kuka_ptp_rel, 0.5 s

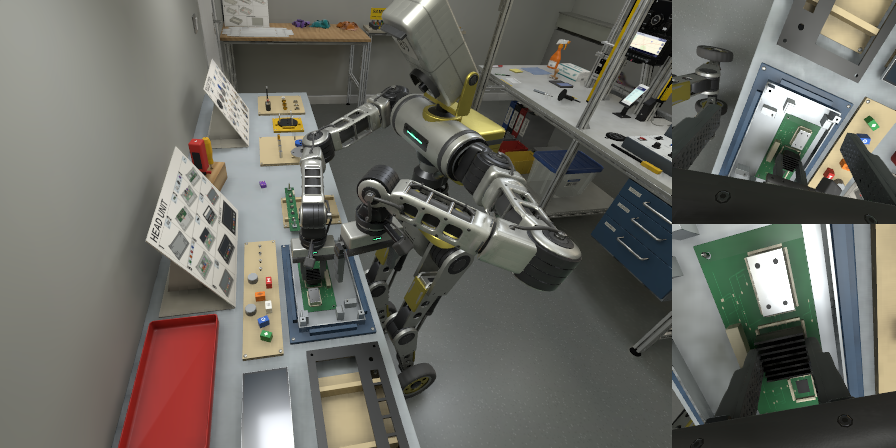R joints 74 -8 -89 63 -106 86 -7, 434 109 904, -1 0 -100, 98 -19 -1, 39. L joints 104 68 -90 116 100 -99 -41, 380 290 1093, 0 0 -100, 100 0 0, 110. Torso joints 467. Base. Camera 653 736 1645, -31 -70 -64, -93 37 5

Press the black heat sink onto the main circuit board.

R: PTP_REL {A1 -1.56, A2 -0.09, A3 -1.09, A4 -0.95, A5 -1.09, A6 -2.09, A7 -0.40}
R: GRIP(0.0)
L: PTP_REL {A1 -0.03, A2 0.01, A3 -0.02, A4 -0.07, A5 -0.02, A6 0.02, A7 -0.08}
